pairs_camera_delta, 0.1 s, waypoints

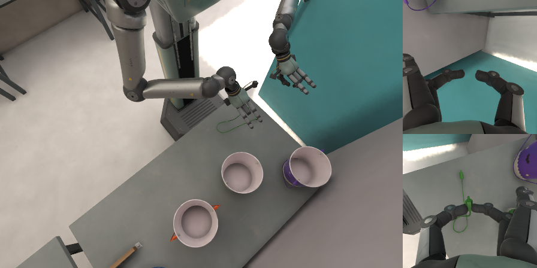R 201 -108 997, 47 45 76, 34 70 -63, 4, tips 0 -12 129, 23 88 140, 0 10 131, -23 93 137. L 417 -219 1020, 46 68 57, -46 -36 81, 18, tips 0 19 129, 23 -101 131, 0 -17 131, -23 -100 131. Base. Camera 1029, -1 -34 -94

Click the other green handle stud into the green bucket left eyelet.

R: position x=+0 y=+2 z=+0 rotation rx=+0.2 ry=+0.1 rz=+0.0 grip=-4 thumb thumb_x=+0 thumb_y=+15 thumb_z=-11 index index_x=+0 index_y=-2 index_z=+1 middle middle_x=+0 middle_y=-25 middle_z=-19 ring ring_x=+0 ring_y=-7 ring_z=+4 | L: position x=+1 y=+3 z=-1 rotation rx=+0.2 ry=+0.0 rz=+0.0 grip=+1 thumb thumb_x=+0 thumb_y=+0 thumb_z=+0 index index_x=+0 index_y=-2 index_z=-2 middle middle_x=+0 middle_y=+0 middle_z=+0 ring ring_x=+0 ring_y=-3 ring_z=-3 | base forward=-1 left=-52 turn_left=+0.0
